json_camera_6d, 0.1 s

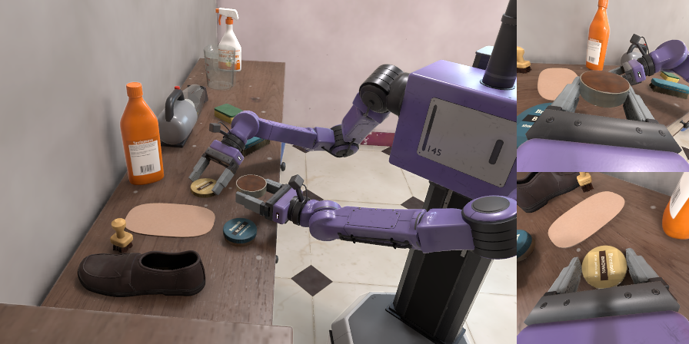R -148 31 1139, -54 81 -24, -77 -36 52, 81. L -20 46 1021, -84 -32 44, 54 -44 72, 74. Camera 665, 3 -84 -54
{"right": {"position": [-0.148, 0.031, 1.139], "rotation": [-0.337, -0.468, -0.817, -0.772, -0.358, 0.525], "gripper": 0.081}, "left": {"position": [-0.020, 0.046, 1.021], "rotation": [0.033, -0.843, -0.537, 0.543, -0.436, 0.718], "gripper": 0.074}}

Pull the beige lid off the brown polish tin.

{"right": {"position": [-0.148, 0.032, 1.139], "rotation": [-0.337, -0.469, -0.817, -0.772, -0.358, 0.524], "gripper": 0.094}, "left": {"position": [-0.020, 0.046, 1.021], "rotation": [0.033, -0.843, -0.537, 0.543, -0.436, 0.718], "gripper": 0.064}}
